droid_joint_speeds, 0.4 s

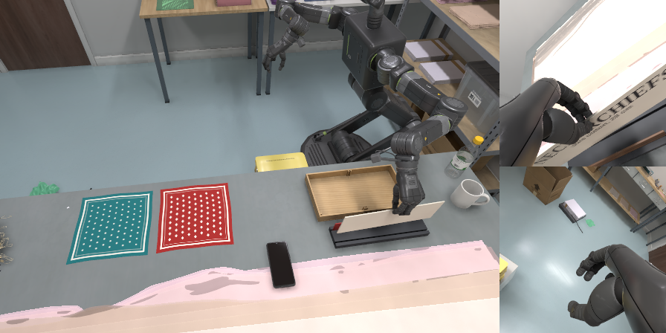R joints 104 26 -79 114 62 -98 83, 487 -36 198, 0 0 -100, 100 0 0, 40, tips 15 19 124, 24 74 125, 6 75 125, -10 40 66, -21 39 59. L joints 80 102 -62 76 57 -80 62, 298 803 186, 0 4 -100, -6 -100 -4, 0, tips 15 -41 125, 23 -55 125, 7 -54 126, -9 -40 60, -21 -40 55. Torso joints 184. Base. Camera 895 1246 1081, -14 -62 -77, -98 21 1

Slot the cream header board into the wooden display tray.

[0.00, 0.00, 0.00, 0.00, 0.00, 0.00, 0.00, 0.58, 0.000, 0.000, 0.000, 0.000, 0.000, 0.000, 0.000, 0.000, 0.000, 0.000, 0.000, 0.000, 0.000, 0.000, 0.000, -0.06, -0.04, 0.11, 0.48, -0.06, -0.54, 0.38, 1.00, 0.000, 0.000, 0.000, 0.000, 0.000, 0.000, 0.000, 0.000, 0.000, 0.000, -0.002, -0.008, -0.001, 0.001, -0.003, 0.000, 0.000, 0.000, 0.000]
